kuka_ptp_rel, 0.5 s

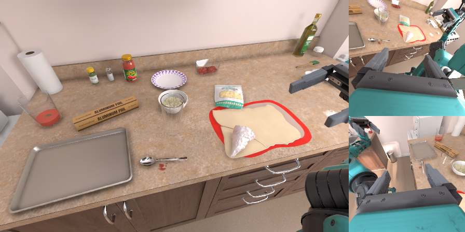R joints 125 128 -50 126 -27 91 -15, 151 -340 1274, 68 63 -37, 69 -72 5, 94. L joints 77 36 -18 129 -67 83 31, 271 52 1277, 6 -89 -46, -94 -20 26, 94. Torso joints 202. Camera 255 41 1499, 38 -60 -70, -85 -52 -1

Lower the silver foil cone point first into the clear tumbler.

R: PTP_REL {A1 -6.04, A2 6.84, A3 -1.62, A4 3.45, A5 -6.67, A6 -1.95, A7 8.68}
